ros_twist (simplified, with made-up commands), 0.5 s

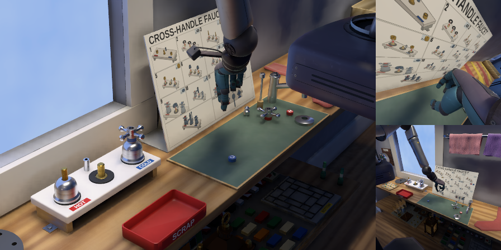R 512 -96 115, 0 -1 -100, 80 -61 1, 18, tips 15 24 124, 15 71 126, 7 43 74, -10 40 66, -21 39 60. Base. Camera -370 872 734, 64 -61 -47, -69 -73 1

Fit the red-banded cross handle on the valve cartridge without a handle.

twist: {linear: {x: -0.016, y: -0.228, z: -0.053}, angular: {x: 0.00, y: 0.00, z: 0.00}}
gripper: {position: 0.019}
thumb: {thumb_x: 0.000, thumb_y: 0.000, thumb_z: 0.000}
index: {index_x: 0.000, index_y: 0.000, index_z: 0.000}
middle: {middle_x: 0.000, middle_y: 0.000, middle_z: 0.000}
ring: {ring_x: 0.000, ring_y: 0.000, ring_z: 0.000}
little: {little_x: 0.000, little_y: 0.000, little_z: 0.000}
cmd_vel: {linear: {x: 0.000, y: 0.000}, angular: {z: 0.000}}
